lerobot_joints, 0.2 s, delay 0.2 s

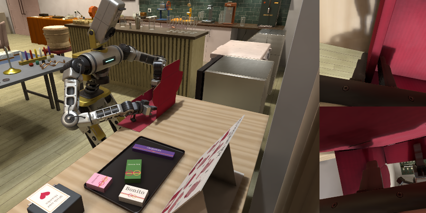R joints 27 39 -46 110 83 -35 142, 443 -8 825, 34 89 -32, -94 35 0, 0. L joints 56 50 -61 125 73 -103 67, 353 185 813, 2 0 -100, -1 -100 0, 22. Torso joints 314. Base. Camera 1047 -1068 1445, -43 79 -45, 88 48 0
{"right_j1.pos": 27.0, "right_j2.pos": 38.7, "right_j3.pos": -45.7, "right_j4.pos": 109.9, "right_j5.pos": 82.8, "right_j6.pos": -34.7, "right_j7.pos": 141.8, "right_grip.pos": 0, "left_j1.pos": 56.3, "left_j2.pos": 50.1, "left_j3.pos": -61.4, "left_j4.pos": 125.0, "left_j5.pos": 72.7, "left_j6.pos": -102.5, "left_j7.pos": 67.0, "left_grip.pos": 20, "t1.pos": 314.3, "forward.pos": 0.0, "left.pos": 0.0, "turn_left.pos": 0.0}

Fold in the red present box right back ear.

{"right_j1.pos": 26.1, "right_j2.pos": 44.3, "right_j3.pos": -42.4, "right_j4.pos": 110.4, "right_j5.pos": 98.7, "right_j6.pos": -41.9, "right_j7.pos": 127.9, "right_grip.pos": 0, "left_j1.pos": 56.1, "left_j2.pos": 49.6, "left_j3.pos": -62.5, "left_j4.pos": 124.5, "left_j5.pos": 71.6, "left_j6.pos": -103.2, "left_j7.pos": 67.5, "left_grip.pos": 0, "t1.pos": 313.7, "forward.pos": 0.1, "left.pos": 0.0, "turn_left.pos": 0.0}
